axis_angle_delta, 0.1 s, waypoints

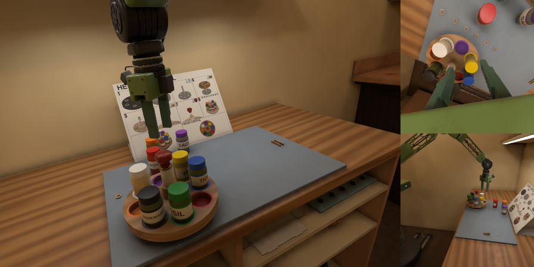R 988 152 189, -1 0 -100, 72 -70 -1, 55. Base. Camera 512 258 372, 84 -37 -39, -44 -89 -11

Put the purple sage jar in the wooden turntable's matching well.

position: 6.3 -3.7 -2.4; rotation: 0.46 -0.69 -0.56 1.1
base: 0.0 0.0 0.0
